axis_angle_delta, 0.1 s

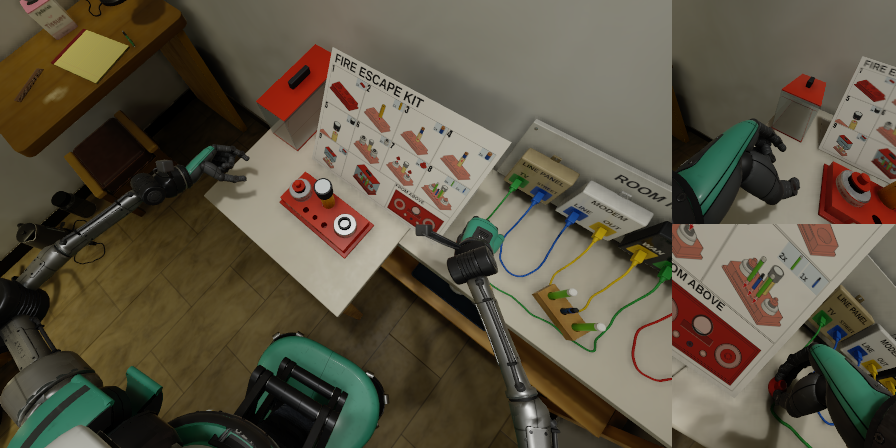R 672 -236 26, 1 0 -100, 98 -17 1, 10, tips 15 35 124, 23 60 125, 6 60 124, -9 40 62, -21 40 56. L 608 344 97, 35 -71 -62, -90 -43 -1, 28, tips 15 -17 124, 15 -76 125, 6 -43 74, -10 -40 66, -21 -39 59. Base. Camera 401 -132 754, 24 26 -94, 44 -89 -13

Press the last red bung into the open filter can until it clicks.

right position: -0.1 0.0 0.2; gripper: 0.0; thumb: 0.1 1.2 -0.4; index: -0.1 -0.5 -0.2; middle: 0.0 -0.4 -0.1; ring: 0.0 0.0 -0.2; little: 0.1 0.1 -0.2
left gripper: 2.8; thumb: 0.0 0.0 0.0; index: 0.0 -0.1 0.0; middle: 0.0 0.0 0.1; ring: 0.0 0.1 0.0; little: 0.0 0.0 0.0
base: 0.0 0.0 0.0
